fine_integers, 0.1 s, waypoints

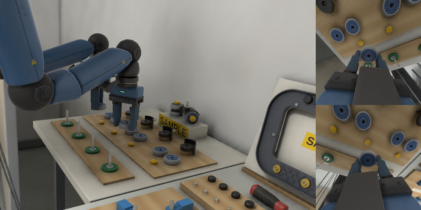R 451 -84 88, 0 0 -100, 56 -83 0, 49. L 450 150 87, 0 0 -100, -58 -81 0, 49. Base. Camera 19 -932 417, 52 81 -27, 85 -52 7
45139,-8378,8817,29988,9249,61,4853,44953,14993,8718,-29917,9572,-53,4866,0,0,0

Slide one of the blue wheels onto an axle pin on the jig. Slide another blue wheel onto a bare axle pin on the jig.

40045,-7295,8761,31049,4844,-11,3867,39901,17207,8681,-30984,5025,47,3913,-31,63,4
